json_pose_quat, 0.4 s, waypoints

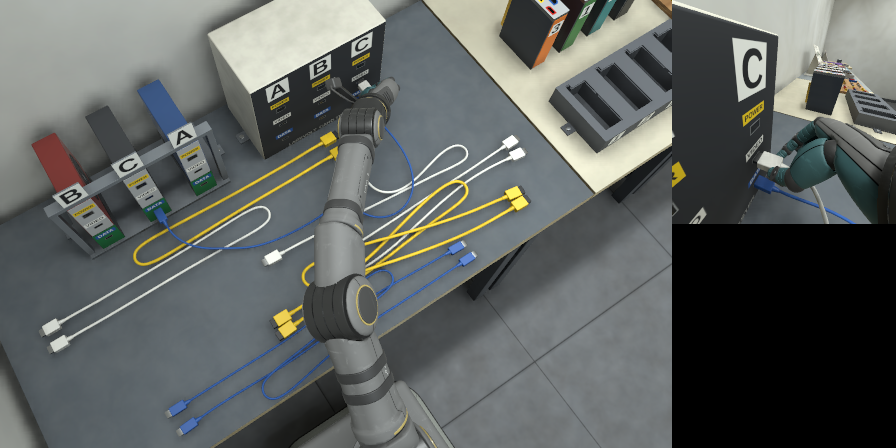R 643 -336 102, 62 -2 -78, 0 -100 2, 6, tips 12 27 104, 13 53 105, 6 38 53. Base. Camera 87 95 1127, 32 -20 -92, -54 -84 0
{"arm": {"position": [0.643, -0.336, 0.102], "rotation": [0.010, 0.944, 0.003, 0.329], "gripper": 0.006, "thumb": [0.012, 0.027, 0.104], "index": [0.013, 0.053, 0.105], "middle": [0.006, 0.038, 0.053]}, "base": [0.000, 0.000, 0.000]}

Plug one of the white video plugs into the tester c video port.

{"arm": {"position": [0.651, -0.331, 0.101], "rotation": [0.009, 0.944, 0.004, 0.330], "gripper": 0.000, "thumb": [0.018, 0.061, 0.086], "index": [0.021, 0.018, 0.086]}}
